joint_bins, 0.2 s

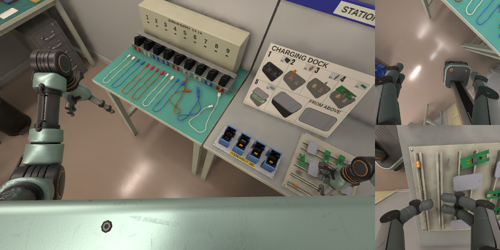R joints -34 59 89 60 -55 32, 256 -544 873, 0 0 -100, 84 -55 0, 12, tips 0 -16 130, 12 14 131, -12 13 130. L joints 21 22 93 22 -114 91, 506 359 1050, 0 0 -100, 0 -100 0, 126, tips 0 75 145, 12 -74 147, -12 -74 147. Torso joints 902. Base. Camera 118 -2 1645, 47 -1 -88, -1 -100 0

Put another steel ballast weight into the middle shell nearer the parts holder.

116 136 108 153 148 103 26 128 128 128 128 128 128 128 128 128 128 128 128 128 128 128 255 128 128 128 128 128 128 128 128 128 128 128 128 128
